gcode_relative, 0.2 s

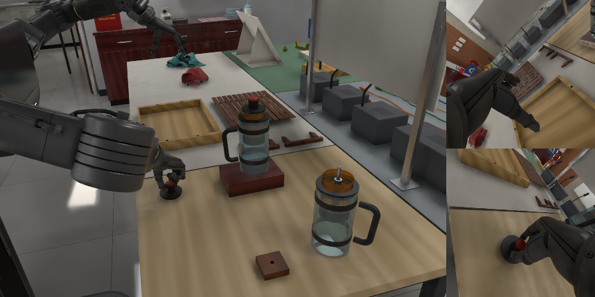R 405 -25 827, 0 0 -100, 78 63 0, 11, tips 13 24 104, 12 57 105, 6 37 62, -8 34 55, -18 33 49. L 468 348 1082, 0 0 -100, -100 0 0, 81, tips 13 10 103, 18 -89 104, 3 -90 105, -11 -90 102, -24 -88 86. Base. Camera 391 -799 1328, 18 87 -47, 97 -23 -5

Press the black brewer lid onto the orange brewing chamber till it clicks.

T1 G91 G1 X0.0 Y0.0 Z0.0 A0.0 B0.0 C0.0 S0.0
T1 M100 (thumb) 1.0 3.2 -1.6
T1 M100 (index) 1.0 -3.0 -1.1
T1 M100 (ring) 0.0 0.0 -1.4
T1 M100 (little) 1.0 0.0 0.0
